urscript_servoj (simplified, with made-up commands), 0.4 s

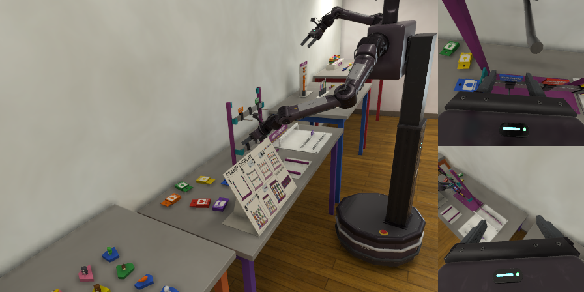R joints 116 60 -94 90 -59 23 83, 628 -222 582, 51 54 -66, 75 -66 4, 110. L joints 1 53 3 61 -27 -1 47, 566 624 176, 81 10 -58, 12 -99 0, 64. Torso joints 848. Base. Camera -366 1824 800, 64 -66 -39, -75 -65 -11
right: servoj([2.0200, 1.0492, -1.6341, 1.5628, -1.0332, 0.3982, 1.4558])
right: rq_move(0)
left: servoj([0.0163, 0.9176, 0.0609, 1.0666, -0.4766, -0.0110, 0.8233])
left: rq_move(107)
set_torso([0.848])
set_base([0.000, 0.000, 0.0000])

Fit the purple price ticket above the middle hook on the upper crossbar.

right: servoj([2.0205, 1.0506, -1.6337, 1.5646, -1.0334, 0.3980, 1.4562])
left: servoj([-0.0333, 0.9240, 0.0907, 1.1067, -0.4718, -0.0146, 0.8387])
set_base([0.000, 0.000, 0.0003])
